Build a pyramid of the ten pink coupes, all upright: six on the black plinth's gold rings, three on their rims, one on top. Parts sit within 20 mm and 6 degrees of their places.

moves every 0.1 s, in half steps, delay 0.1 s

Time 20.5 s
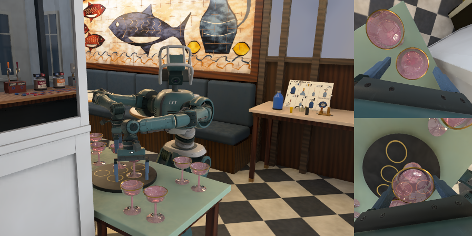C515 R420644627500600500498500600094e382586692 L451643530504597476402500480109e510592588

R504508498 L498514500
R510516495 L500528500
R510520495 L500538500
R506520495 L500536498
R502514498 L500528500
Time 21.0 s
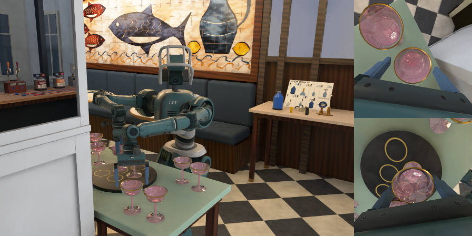C515 R422647626500600500498500600094e382587690 L451649530504597476402500480109e510594587

R500508500498500500516 L500518500500502500478
R500504500
hold
hold
hold
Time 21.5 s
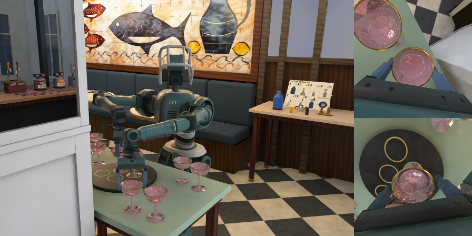C515 R422649626500600499498501600110e382588690 L451652530504597476402500481092e510596587

hold
L500500500500498500494
R500494500 L500496500
R498488500 L498490502500500500500
R486474502500500502500 L495474509500504500500
R470464503 L490462519500508500500
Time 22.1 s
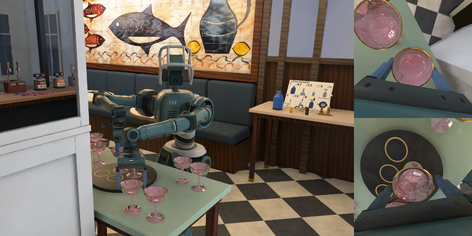C515 R421646626499600499498501600110e382587691 L450650530504597476402500481092e510595587

R438464507500500504500 L480460542500514500500
R411474510501500508500 L469468566500518500500
R387484512499500510500 L457480585500524500500
R373494514499500510500 L452490596502526500500
R367500514501500510500 L451494602502528500500
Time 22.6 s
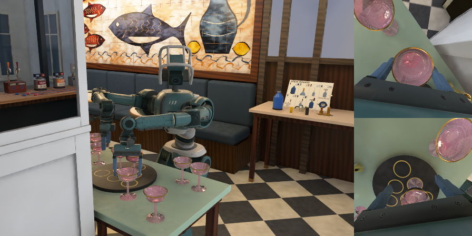C515 R396640629493600499498501600110e377585701 L442643548500597475400500499092e513590587

R367502514501500510500 L451496602500528500500
R369502514499500510500 L451496602500528500500e483486508
R369502514499500510500 L451496602502528500500e475486511
R367500514499500512500 L449496602502530500500
R367500514499500512500 L451498602500528500500
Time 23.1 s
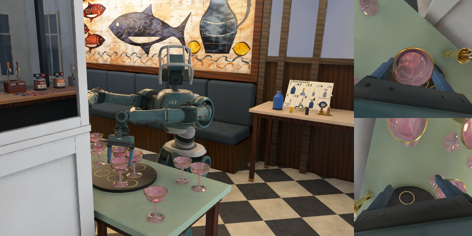C515 R361640632484599499498501600110e374587708 L429642576493597476403500526092e508587589

R373502512499500510500 L452498600500528500500
R380504511499500510500 L456500593502528500500
R404508508499500510500 L464506572502522502500
R430510506499498508500 L474510553500516502500
R460510502 L487508530500510500500
